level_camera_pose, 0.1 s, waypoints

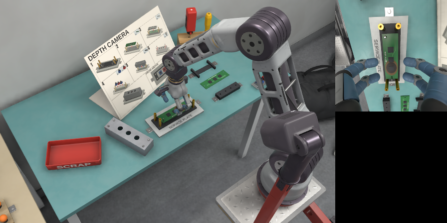R 32 1076 878, -1 100 1, -58 -1 82, 49, tips 18 -33 131, 18 32 132, -18 33 131, -18 -33 131. Camera 1150, 0 79 62, 100 0 0
R508769470499600501442499582049t500500500i500500500m500500500r500500500

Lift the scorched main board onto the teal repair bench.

R508778470499600501442499581048
